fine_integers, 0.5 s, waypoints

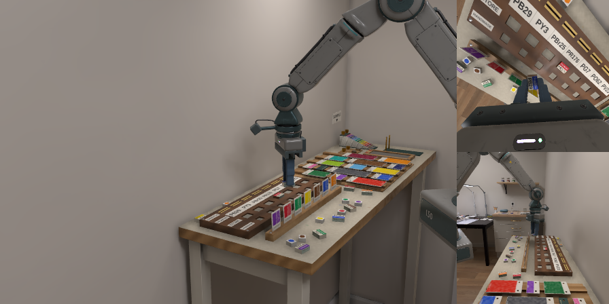R 494 -222 81, -1 0 -100, 6 -100 0, 20. Base. Camera 756 1027 491, -8 -96 -25, -100 9 -2
49369,-22216,8109,-31369,-984,210,1991,0,0,0

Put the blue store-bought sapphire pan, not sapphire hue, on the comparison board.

61030,-18042,6268,-28596,-12949,139,1499,2,0,1
